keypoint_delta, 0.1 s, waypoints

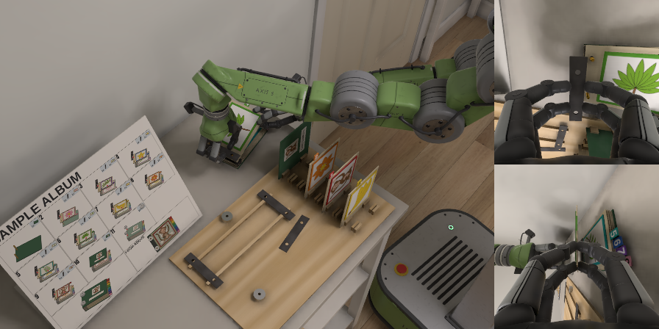R 20 1166 1019, -96 19 -21, 13 96 26, 0, tips 19 -4 146, 18 7 145, -18 6 146, -18 -5 145. L -81 1172 911, 1 100 1, 52 -1 86, 16, tips 18 16 130, 18 -15 130, -18 -16 130, -18 16 130. Base. Camera 1236, -1 80 59, 100 1 0

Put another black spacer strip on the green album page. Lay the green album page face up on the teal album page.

R500503500t500501500i500499500m500499500r500501500 L501503505491501486506500511t500497498i500505497m500502499r500497498 B500500500
